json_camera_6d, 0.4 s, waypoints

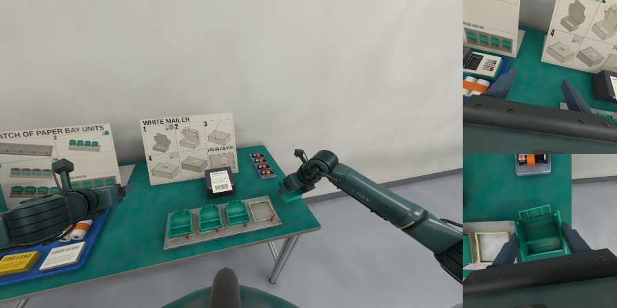R 230 137 613, -14 53 84, 93 -22 30, 75. L -347 104 456, -18 -1 98, 98 -12 18, 83. Base. Camera 546, 0 -81 -59
{"right": {"position": [0.230, 0.137, 0.613], "rotation": [-0.347, -0.817, 0.460, 0.927, -0.224, 0.301], "gripper": 0.075}, "left": {"position": [-0.347, 0.104, 0.456], "rotation": [-0.118, -0.993, -0.028, 0.976, -0.121, 0.183], "gripper": 0.083}, "base": [0.000, 0.000, 0.000]}

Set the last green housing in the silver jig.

{"right": {"position": [0.168, 0.139, 0.574], "rotation": [-0.261, -0.832, 0.489, 0.959, -0.166, 0.229], "gripper": 0.060}, "left": {"position": [-0.347, 0.104, 0.456], "rotation": [-0.118, -0.993, -0.028, 0.976, -0.121, 0.182], "gripper": 0.083}, "base": [0.000, 0.000, 0.000]}
